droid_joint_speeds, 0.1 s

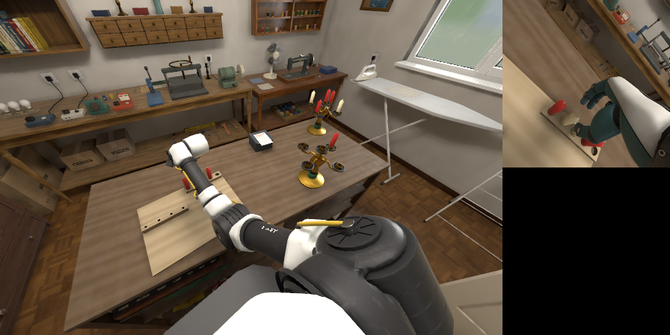R joints 41 -8 69 -2 -73 -7, 648 -150 127, 0 0 -100, 99 17 0, 35, tips 15 22 124, 24 72 125, 6 72 125, -10 40 66, -22 39 60. Torso joints 442. Base. Head -37 46. Camera 57 -52 696, 55 -42 -72, -61 -79 0

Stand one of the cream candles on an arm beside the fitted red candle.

[-0.06, 0.01, -0.11, 0.00, 0.17, 0.00, 0.64, 0.000, 0.000, 0.000, 0.000, 0.000, 0.000, 0.000, 0.000, 0.000, 0.000, 0.000, 0.000, 0.000, 0.000, 0.000, 0.000, 0.000, 0.000, 0.00, 0.00, 0.00]
